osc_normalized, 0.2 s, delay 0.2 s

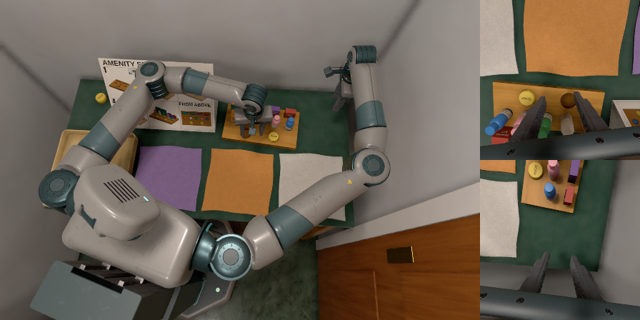R 738 -406 168, 0 0 -100, 97 24 0, 44. L 539 -141 98, 1 -1 -100, -43 90 -1, 59. Base. Camera 57 -270 1161, 32 12 -94, 35 -94 0

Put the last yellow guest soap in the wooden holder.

[0.000, 0.000, 0.000, 0.000, 0.000, 0.000, 0.31, -0.100, 0.259, 0.018, -0.004, 0.003, 0.055, 0.08, 0.000, 0.000, 0.000]
